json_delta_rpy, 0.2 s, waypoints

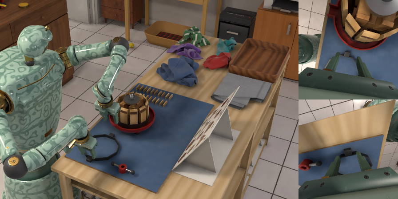R 457 -78 56, -1 26 -97, -100 -1 1, 50. L 456 121 115, -1 26 -97, 100 2 0, 50. Base. Camera 1310 -1154 1297, -37 73 -57, 89 46 1

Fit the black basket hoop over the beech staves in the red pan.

{"right": {"position": {"x": -0.5, "y": 0.3, "z": -0.4}}, "left": {"position": {"x": -0.4, "y": -1.3, "z": -61.2}, "rotation": {"roll": -0.4, "pitch": -0.4, "yaw": -0.2}}, "base": {"forward": -0.1, "left": -0.5, "turn_left": 0.0}}
